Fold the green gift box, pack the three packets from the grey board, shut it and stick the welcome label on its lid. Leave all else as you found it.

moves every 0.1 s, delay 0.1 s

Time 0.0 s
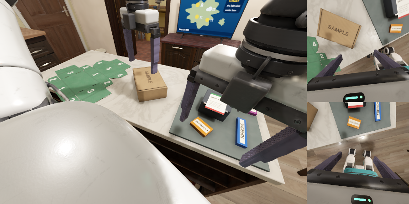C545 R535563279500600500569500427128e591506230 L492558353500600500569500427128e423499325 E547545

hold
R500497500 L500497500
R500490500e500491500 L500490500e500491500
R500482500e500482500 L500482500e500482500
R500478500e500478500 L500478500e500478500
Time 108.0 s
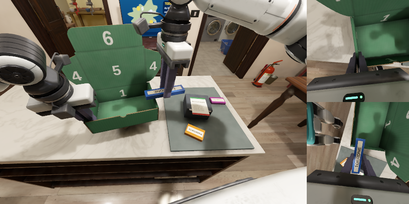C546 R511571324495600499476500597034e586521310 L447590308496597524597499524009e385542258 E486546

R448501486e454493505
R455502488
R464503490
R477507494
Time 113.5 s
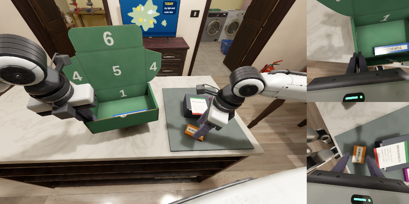C546 R552614312486599507548500588068e630542278 L447591308495597524597499524009e385542258 E486546

R501525503
R500515501
R500505500500500500497
R500500500500500500497
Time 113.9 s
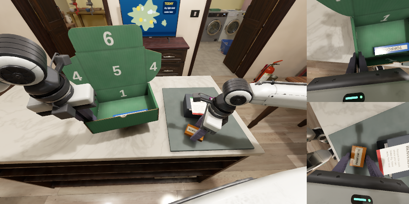C546 R552622313486599507548500588064e630543279 L447590308495597524597499524009e385542258 E486546

hold
R500500500500500500497
hold
R500500500500500500497
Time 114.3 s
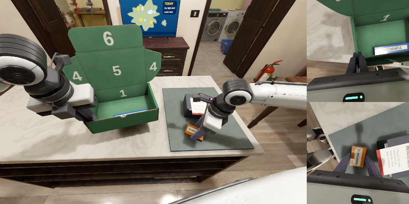C546 R552622313486599507548500588059e630543279 L447590308495597524597499524009e385542258 E486546

hold
R500500500500500500497
hold
R500500500500500500497
hold
R500500500500500500497
R500499500500500500497
R500498500500500500497
R500495500
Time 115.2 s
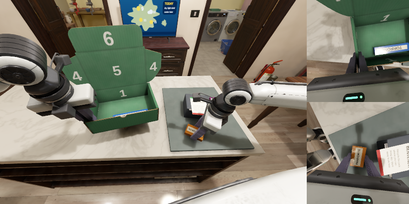C546 R552622313486599507548500588053e630543279 L447590308495597524597499524009e385542258 E486546

R500491500501500500497
R500486500
R500478497
R499472494499501500500
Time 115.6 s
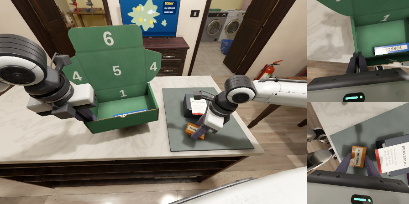C546 R552618313486599508548500588053e630542279 L447590308495597524597499524009e385542258 E486546

R499467494499505500500
R499463494500510500500
R500460495500514500497
R499458497500517500500
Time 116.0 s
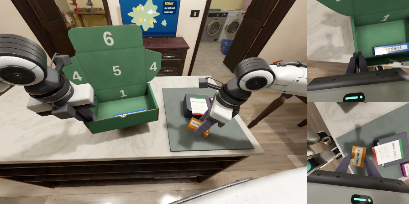C546 R551604310487599509555500584053e631540278 L447590308495597524597499524009e385542258 E486546

R496460502500518500500
R492463507499517500500e489483516
R488468514499517500500
R484473520500518500500
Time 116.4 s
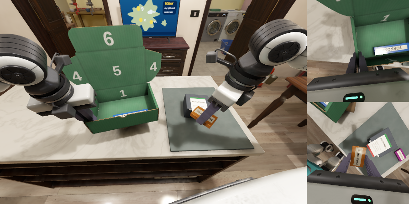C546 R550587311489599512574500567053e628534282 L447590308495597524597499524009e385542258 E486546

R479478526500518500500
R477481531500517500500
R475484534500517500500
R475485533501517500500
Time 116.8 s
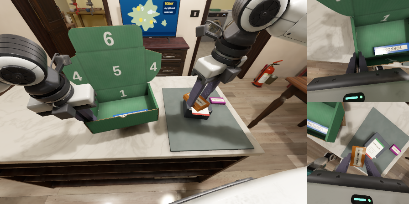C546 R541576322493599513589500545053e617527294 L447591308495597524597499524009e386542258 E486546

R480487527501514500500
R486491520501510500500
R493495511e491493504
hold
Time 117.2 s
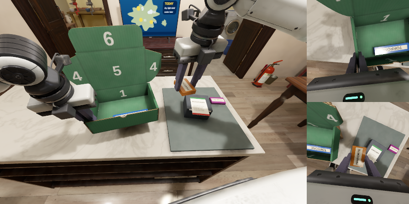C546 R533571334497599515597499525053e604523302 L447591308495597524597499524009e386542258 E486546

hold
R500500499
R497500499
R486500499
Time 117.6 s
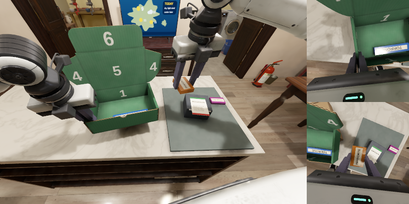C546 R532570335497599515597500524053e604522302 L447591308495597524597499524009e385542258 E486546

R473500498
R460500497
R451500496
R447500495e454491514
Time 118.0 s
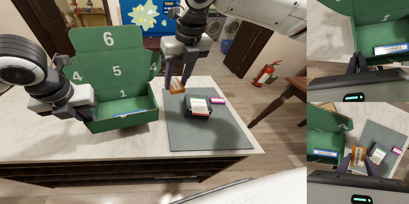C546 R521571334497599515597499524053e595520307 L447591308495597524597499524009e385542258 E486546

R446500495e452491511
R446500496e451493508
R447500496e450496505
R447500496e451496501
